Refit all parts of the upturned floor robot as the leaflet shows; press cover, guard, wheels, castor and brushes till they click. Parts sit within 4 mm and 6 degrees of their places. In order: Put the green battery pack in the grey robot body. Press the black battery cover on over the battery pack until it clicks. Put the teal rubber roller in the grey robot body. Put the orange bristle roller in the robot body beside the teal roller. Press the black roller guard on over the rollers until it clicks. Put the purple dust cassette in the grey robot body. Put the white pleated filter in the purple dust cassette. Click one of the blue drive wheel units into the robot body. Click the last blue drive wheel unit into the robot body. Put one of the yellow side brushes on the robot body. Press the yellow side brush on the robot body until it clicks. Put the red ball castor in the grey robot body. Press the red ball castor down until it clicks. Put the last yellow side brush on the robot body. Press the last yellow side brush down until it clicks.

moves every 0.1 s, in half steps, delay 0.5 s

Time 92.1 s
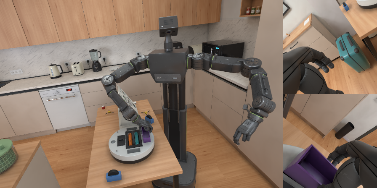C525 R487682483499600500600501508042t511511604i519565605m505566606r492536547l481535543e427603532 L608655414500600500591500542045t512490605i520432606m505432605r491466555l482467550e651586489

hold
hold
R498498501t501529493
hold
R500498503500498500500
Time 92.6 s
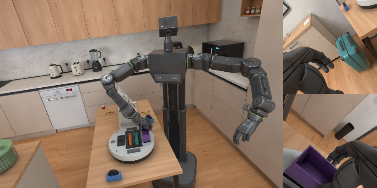C525 R487677483499600499600501509042t513510604i520565605m505565606r492536547l481535543e426601533 L607654415500600500591500541045t512490605i520432606m505432605r491466555l482467550e651586489

R500504503499496498500
R500510503497492497500
R500514503
R498512501
R498512501
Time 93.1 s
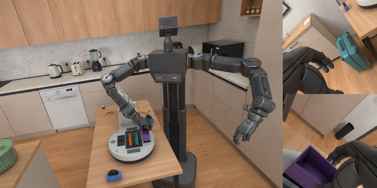C525 R487677483499600500600501509042t513510604i520565605m505565606r492536547l481535543e426601533 L607655414500600500591500541045t512490605i520432606m505432605r491466555l482467550e651586489

R498512504
R498514504
R498512504
R498512504
R498512501
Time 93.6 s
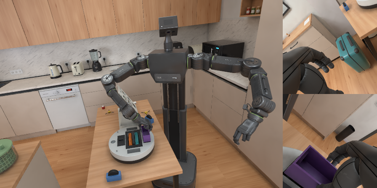C525 R487679483500600499599500512042t513510604i520565605m505565606r492536547l481535543e427602533 L607654414500600500591500542045t512490605i520432606m505432605r491466555l482467550e651586489

R498512501
Rt501531492i499486497e505500493
Rt501533491
hold
Ri499485497m500484495
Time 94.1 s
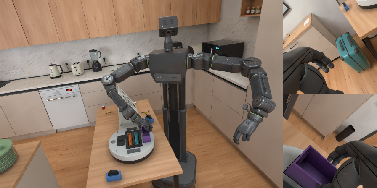C525 R487680483500600498599500512042t513510604i520565605m505565605r492536547l481535543e427603533 L608654415500600500591500542045t512490605i520432606m505432605r491466555l482467550e651586489

hold
hold
R500518503t501532492m499485495
R500528503
R500536503
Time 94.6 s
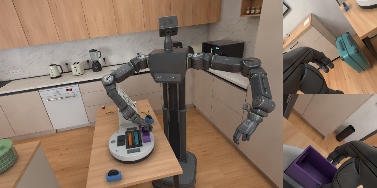C525 R487681483500600498599500512042t513510604i520565605m505565605r492536547l481535543e427603532 L607654415500600500591500542045t512490605i520432606m505432605r491466555l482467550e651586488

R498540501
R499540498t501534491
R499542498
R500540500
R498536501
R498532501
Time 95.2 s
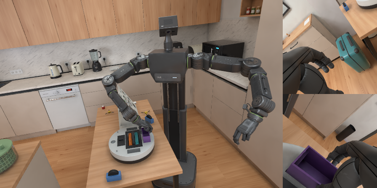C525 R487684484500600498599500512042t513510604i521565605m505564604r492536547l481535543e428605532 L607654415500600500591500542045t512490605i520432606m505432605r491466555l482467550e651586488

R498528501
hold
Rt503535490i498484496m500484495
R498518504
hold
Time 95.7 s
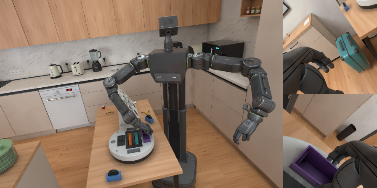C525 R487690483500600499599500512042t513510604i521565605m505565604r492536547l481535543e430608532 L608654415500600500591500542045t512490605i520432606m505432605r491466555l482467550e651586488

hold
R498508504 L506482498
R498502504t501527494i499488498m499488497 L519470494
R498500504t500509499i500496499m500496499 L539470487
R498496504t500510500i500499501m500499501r500498508l501498507 L555484481
R498480504t501523497i499492500m500492499r500498507l501498506 L558506482
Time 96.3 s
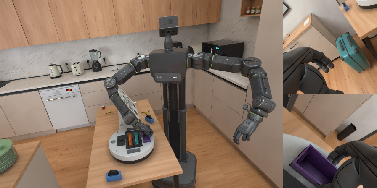C525 R487690483500600498599500512042t513510604i520564604m506564604r492536547l481535543e430608531 L608654415500600500591500542045t512490605i520432606m505432605r491466555l482467550e651586488

R498458504500500500500t502535492i498485498m499486497r500500503l501499503e487472500 L549522487
R499434508500506500500t503538489i498482496m499482494r500500498l500500498e478458508 L530522492
R498408513500514500500t503536489i498481496e467444520
R494392529500524500500r500500498e456436541
R487378546502530499500r500500498l501501498e449432563
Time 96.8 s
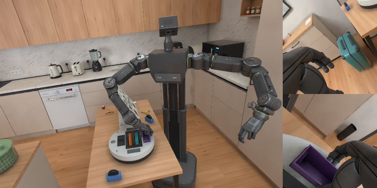C525 R487690483500600498599500512044t513509604i520566605m506566605r492534551l482534546e430608532 L613651412500600500591500541045t512490605i520432606m505432605r491466555l482467550e652585489

R479384574502538499500e444430591
R469406598502540499500r500500498l500501498e446440618
R465446615502542499500e453456636
R463470619503540497500e466470641
R466484614503536497500r500501499l500501499
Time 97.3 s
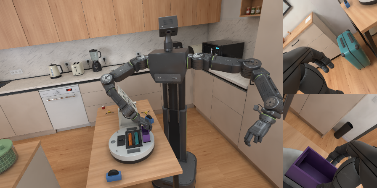C525 R486677485499600498600501505042t512512605i520566606m505566605r492534551l482533546e425601535 L618654410500600500591500541045t512490605i520432606m505432605r491466555l482467550e651586488

R471490604503532497500
R477504583502524499500
R483514563502518499500
R490516538r499501499
R494512521
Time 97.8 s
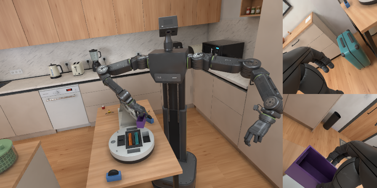C525 R480662503499600499598500479042t513512605i520566606m505566605r492534548l482535543e415590556 L618654411500600500591500541045t512490605i520432606m505432605r491466555l482467550e650587487

hold
hold
hold
hold
hold
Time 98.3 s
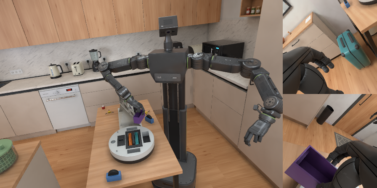C525 R476664517500600500594500465042t513512605i520566606m505566605r491536547l482535543e414588576 L618654411500600500591500541045t512490605i520432606m505432605r491466555l482467550e650587487

hold
L498498504
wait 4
B500501496
B501503490
B502505482
B502506475
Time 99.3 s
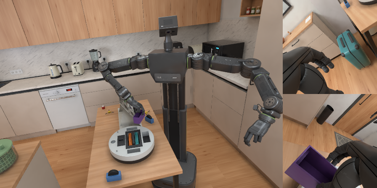C525 R476664517500600500594500465042t513512605i520566606m505566605r491536547l482535543e414588576 L618654411500600500591500541045t512490605i520432606m505432605r491466555l482467550e650586487

L500498500 B503508467
B504510460
B505512453
B505514447
B506515441
B506516435
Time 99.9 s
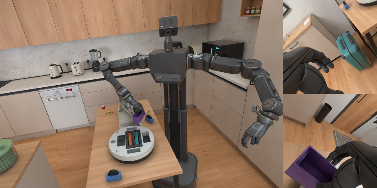C525 R475664519500600500592500461042t513512605i520566606m505566605r491536547l482535543e416588581 L612654407500600500593500537045t512490605i520432606m505432605r491466555l482467550e648586482

B507517430
B507519425
B508520421
B509520418
B509521416
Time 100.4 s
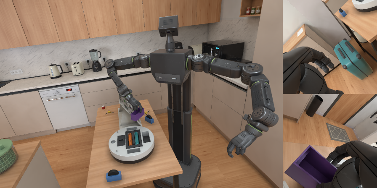C525 R473664527500600500584500446042t513512605i520566606m505566605r491536547l482535543e425588599 L588654393500600500598500521045t512490605i520432606m505432605r491466555l482467550e636586460

B509522414
B509522412
B510522411
B509522412
B509522412
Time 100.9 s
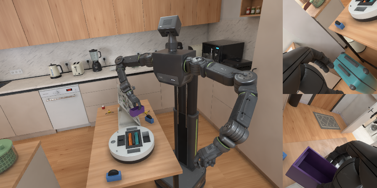C525 R472664541500600500566500425042t512512605i520566606m505566605r491536547l482535543e445588622 L547654380500600500600500494045t512490605i520432606m505432605r491466555l482467550e611586433

B509521414
B509521415
B509520418
B508520421
B508519426
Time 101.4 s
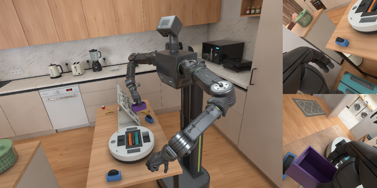C525 R476664557500600500537500407042t513512605i520566606m505566605r491536547l482535543e482588645 L492654381500600500592500460045t512490605i520432606m505432605r491466555l482467550e566586407

B507518430
B507516435
B506514441
B505513447
B504512453
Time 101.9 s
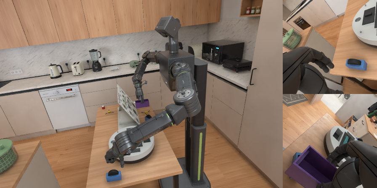C525 R483664570500600500508500400042t513512605i520566606m505566605r491536547l482535543e514588652 L447654396500600500576500435045t512490605i520432606m505432605r491466555l482467550e526586399

B503511459
B503508467
B503506474
B502505482
B501503489
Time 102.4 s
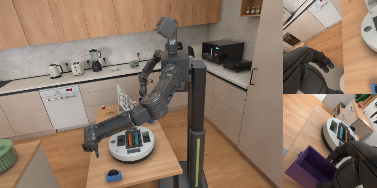C525 R491664577500600500486500401042t513512605i520566606m505566605r491536547l482535543e537588651 L418654416500600500560500420045t512489605i520432606m505432605r491466555l482467550e498586401

hold
hold
hold
hold
hold
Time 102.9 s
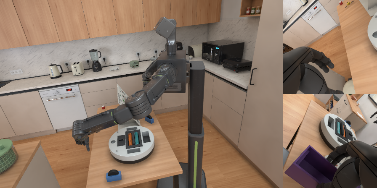C525 R495664580500600500477500403042t513512605i520566606m505566605r491536547l482535543e547588649 L406654427500600500552500415045t512490605i520432606m505432605r491466555l482467550e486586404

R489496518500506500500
R476492537500512500500
R460486558500520500500
R451484574500524500500
R441480588500528500500
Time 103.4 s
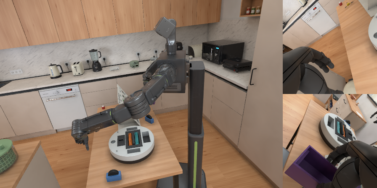C525 R495664580500600500476500403042t513512605i520566606m505566605r491536547l482535543e547588649 L406654427500600500552500414045t512490605i520432606m505432605r491466555l482467550e486586404

R432478601500532500500
R422476612501538502500
R416474620501540502500
R413472625501542502500
R411472627501542502500
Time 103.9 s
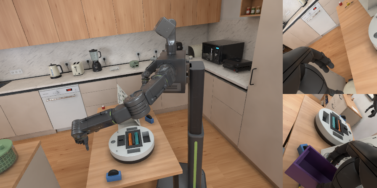C525 R490663587500600499469500405042t513512605i520566606m505566605r491536547l482535543e549587649 L406654427500600500552500414045t512490605i520432606m505432605r491466555l482467550e486586404

R411472627501542502500
R411474627501544502500
R411478627500544500500e451496498
R411486627501544502500
R416514620501542502500
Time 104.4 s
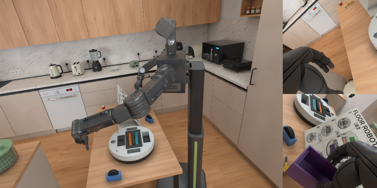C525 R474658610500600499445500417042t513512605i520566606m505566605r491536547l482535543e550585649 L406654427500600500552500414045t512490605i520432606m505432605r491466555l482467550e486586404

R424548608503542500500
R444590582503542500500
R465620554503542500500
R482636528503542500500e449554481
R495638512503540500500
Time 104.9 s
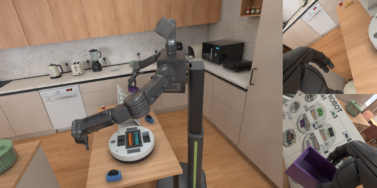C525 R458654632500600499426500433042t513512605i520566606m505566605r491536547l482535543e543585649 L406654427500600500552500414045t512490605i520432606m505432605r491466555l482467550e486586404

R503628503503536500500
R504616499503530500500
R503600497501524502500
R503582497501518502500
R503556497
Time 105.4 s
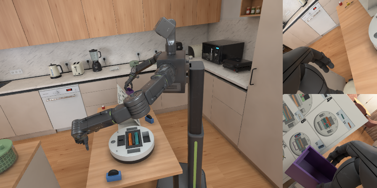C525 R447669647501600499410500456042t513512605i520566606m505566605r491536547l482535543e532592646 L406654427500600500552500414045t512490605i520432606m505432605r491466555l482467550e486586404

hold
Rt503538488i498483496m499484495
hold
hold
hold
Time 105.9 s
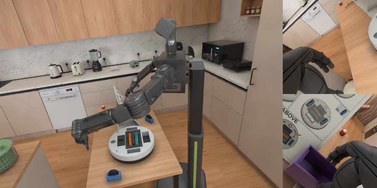C525 R447692648500600499403500475042t512511605i520566605m505566605r491536547l482535543e526603642 L406654427500600500552500414045t512490605i520432606m505432605r491466555l482467550e486586404

R513504502
R525490505
R550490512
R574492518
R591496519e569476522
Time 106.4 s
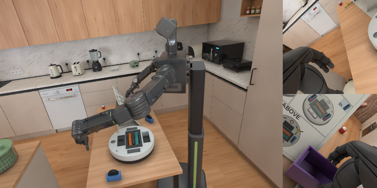C525 R447692648500600500403500476041t511511605i519565605m505566604r491536547l482535543e526604642 L406654427500600500552500414045t512490605i520432606m505432605r491466555l482467550e486587404

R594500517e565482518
R580514513
R557524511
R535524507
hold
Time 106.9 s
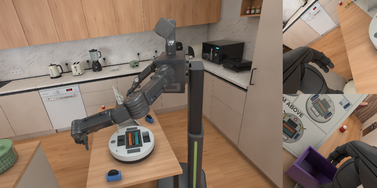C525 R454691650500600500403500476042t511512605i519566605m505566605r491536547l482535543e534600645 L405654428500600500552500414045t512490605i520432606m505432605r491466555l482467550e486587404

hold
hold
hold
hold
hold
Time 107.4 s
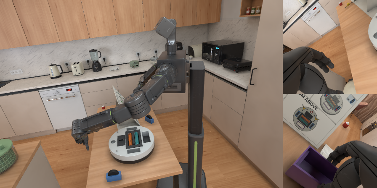C525 R466694652500600500403500476042t511512605i519566605m505566605r491536547l482535543e541600646 L406654427500600500552500414045t512490605i520432606m505432605r491466555l482467550e486586404

R493486498
R483472496
R458470491
R437478485
R421492481
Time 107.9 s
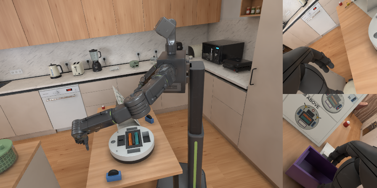C525 R467694652500600500403500476042t511512605i519566605m505566605r491536547l482535543e541600646 L406654427500600500552500414045t512490605i520432606m505432605r491466555l482467550e486586404

R418502481
R430516484
R449524486
R471524491
hold
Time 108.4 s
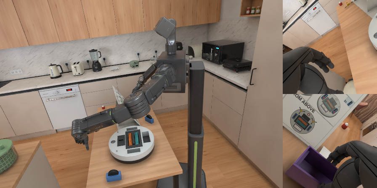C525 R462691651500600500403500476042t511512605i519566605m505566605r491536547l482535543e538599646 L406654428500600500552500414045t512490605i520432606m505432605r491466555l482467550e486586404

hold
hold
hold
hold
R504490502e498480507
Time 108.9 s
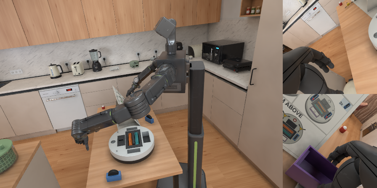C525 R449692648500600500403500476042t511511605i519566605m505566604r491536547l482535543e528603643 L406654427500600500552500414045t512490605i520432606m505432605r491466555l482467550e486586404

R506460500
R513438491
R523422475
R545428448500498500500
R561442424e545430522
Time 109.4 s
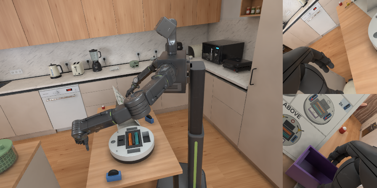C525 R448692648499600500403499476041t511511605i519565605m505566604r491536547l482535543e527604642 L406654427500600500552500414045t512490605i520432606m505432605r491466555l482467550e486586404

R574454405499496498500e555448518
R579462392e570468516
R577466394497496500500e577486513
R574466396498496501500
R568468407
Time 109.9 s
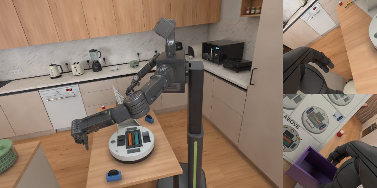C525 R450683645500600500403500476042t511511605i519566605m505566605r491536547l482535543e530593646 L406654428500600500552500414045t512490605i520432606m505432605r491466555l482467550e486586404

R561472418
R547488435
R535504451
R522510470
R514510485
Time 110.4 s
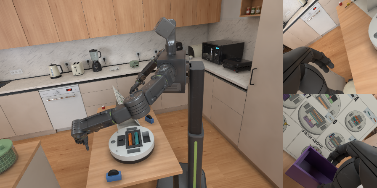C525 R464675627501600500404501474042t511511605i519566605m505566605r491536547l482535543e543586649 L406654427500600500552500414045t512490605i520432606m505432605r491466555l482467550e486587404

R508504493500498500500
hold
hold
hold
hold
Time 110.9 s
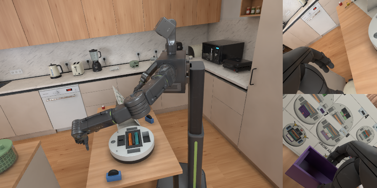C525 R472673615500600500404500473042t511511605i519566605m505566605r491536547l482535543e550587649 L406654427500600500552500414045t512490605i520432606m505432605r491466555l482467550e486587404

hold
R500500500
hold
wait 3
B496498507
B490493519
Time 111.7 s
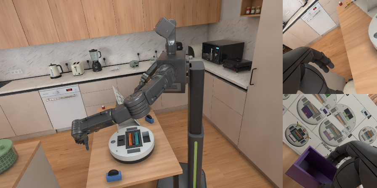C525 R473674614500600500404500472042t511511605i519566605m505566605r491536547l482535543e550588649 L406654427500600500552500414045t512490605i520432606m505432605r491466555l482467550e486586404

B482488533
B475483546
B469479557
B464475567
B461473573
B459471578
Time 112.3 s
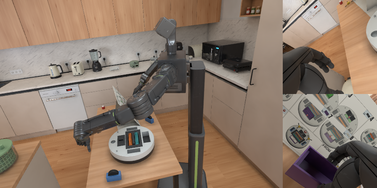C525 R471674612501600500405501469042t511511605i519566605m505566605r491536547l482535543e549588650 L411655423500600500555500416045t512490605i520432606m505432605r491466555l482467550e491586403

B459470579
B459471578
B461472574
B464475567
B469478558
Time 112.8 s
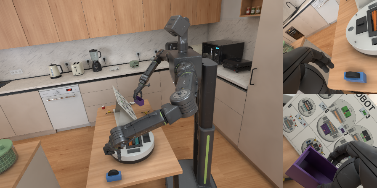C525 R473674598500600500416500446042t511511605i519566605m505566605r491536547l482535543e536588654 L462654400500600500574500433045t512490605i520432606m505432605r491466555l482467550e545586401

B475483548
B481488536
B488493522
hold
hold
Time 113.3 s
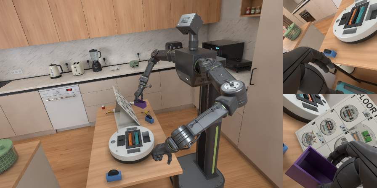C525 R476674586500600500431500428042t511511605i519566605m505566605r491536547l482535543e526588655 L512654391500600500588500452045t512490605i520432606m505432605r491466555l482467550e588587410

hold
hold
hold
hold
hold
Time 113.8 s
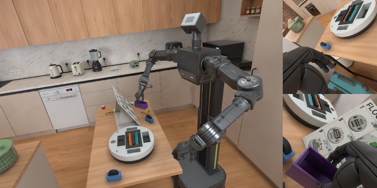C525 R478674582500600500438500422042t511511605i519566605m505566605r491536547l482535543e520588654 L531654391500600500592500460045t512490605i520432606m505432605r491466555l482467550e610587418

hold
hold
R502482490
R504468480500502500500
R506466455500508500500
